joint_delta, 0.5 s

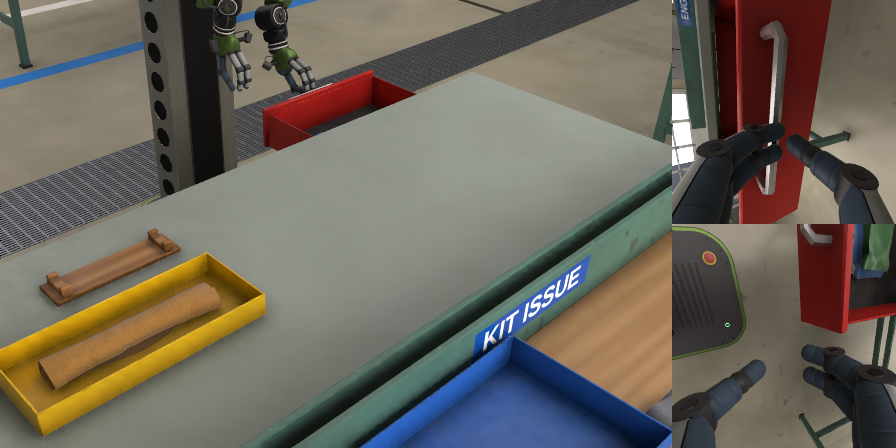R joints -48 -29 105 14 -88 49, 215 -92 802, 37 -2 -93, 93 -3 37, 33, tips 0 -26 145, 12 24 146, -12 24 146. L joints -70 -30 81 -25 -47 84, 267 128 739, 86 -4 -51, -51 3 -86, 2, tips 0 11 145, 12 -8 146, -12 -8 146. Torso joints 758. Base. Camera 1860 -1442 1724, -57 61 -54, 72 69 2

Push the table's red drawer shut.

R501500500500500499501t500500500i500499500m500500500 L762552458507591247507t500500500i500493503m500494503 B500500500
